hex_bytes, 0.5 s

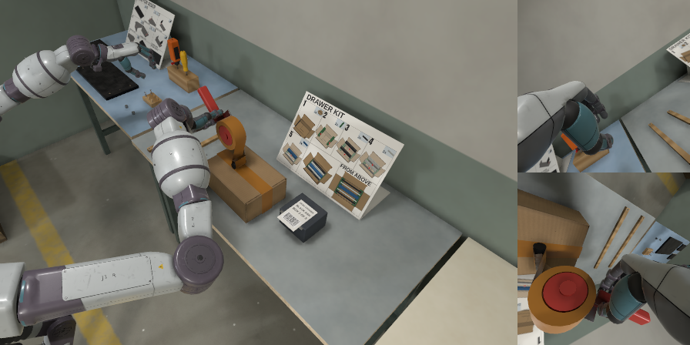R -153 748 1022, 76 14 63, -51 73 46, 15, tips 18 38 153, 31 74 154, 6 75 154. L -461 735 1326, 42 86 29, -71 51 -49, 36, tips 21 -30 153, 30 -86 155, 5 -86 154. Base. Camera 1009, 0 71 70, 100 0 0

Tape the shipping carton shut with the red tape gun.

7F78878137C27B9A66FFF8297FF7FE800800800800800800800800800800800800B1D800800800800800800800800800800800800
